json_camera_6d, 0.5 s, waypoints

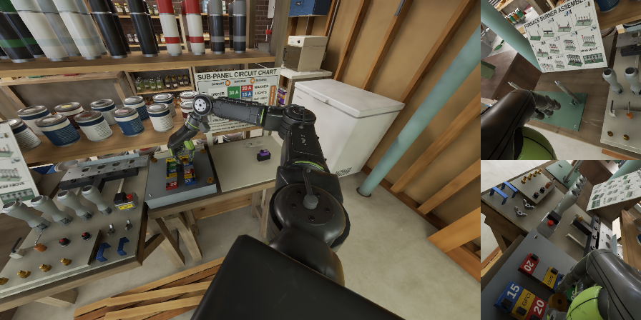R -212 0 611, -1 77 64, -95 19 -24, 9, tips 15 30 124, 15 63 125, 7 45 63, -10 43 56, -22 42 51. L -551 127 185, 0 77 64, 88 31 -37, 96, tips 15 12 123, 21 -106 124, 4 -106 125, -13 -107 122, -28 -104 102. Base. Head -61 40. Camera 1362, 0 -77 -64
{"right": {"position": [-0.212, 0.000, 0.611], "rotation": [0.303, 0.614, -0.729, -0.953, 0.188, -0.239], "gripper": 0.009, "thumb": [0.015, 0.030, 0.124], "index": [0.015, 0.063, 0.125], "middle": [0.007, 0.045, 0.063], "ring": [-0.010, 0.043, 0.056], "little": [-0.022, 0.042, 0.051]}, "left": {"position": [-0.551, 0.127, 0.185], "rotation": [0.482, -0.562, 0.671, 0.876, 0.309, -0.371], "gripper": 0.096, "thumb": [0.015, 0.012, 0.123], "index": [0.021, -0.106, 0.124], "middle": [0.004, -0.106, 0.125], "ring": [-0.013, -0.107, 0.122], "little": [-0.028, -0.104, 0.102]}, "base": [0.000, 0.000, 0.000], "head": [-1.066, 0.697]}

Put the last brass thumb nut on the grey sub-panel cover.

{"right": {"position": [-0.313, 0.076, 0.539], "rotation": [0.795, 0.389, -0.465, -0.606, 0.496, -0.622], "gripper": 0.000, "thumb": [0.016, 0.039, 0.121], "index": [0.017, 0.053, 0.123], "middle": [0.007, 0.045, 0.063], "ring": [-0.011, 0.043, 0.056], "little": [-0.022, 0.042, 0.051]}, "left": {"position": [-0.550, 0.127, 0.184], "rotation": [0.483, -0.564, 0.670, 0.876, 0.310, -0.370], "gripper": 0.096, "thumb": [0.015, 0.012, 0.123], "index": [0.021, -0.106, 0.124], "middle": [0.004, -0.106, 0.125], "ring": [-0.013, -0.107, 0.122], "little": [-0.028, -0.104, 0.102]}, "base": [0.000, 0.000, 0.000], "head": [-1.066, 0.697]}
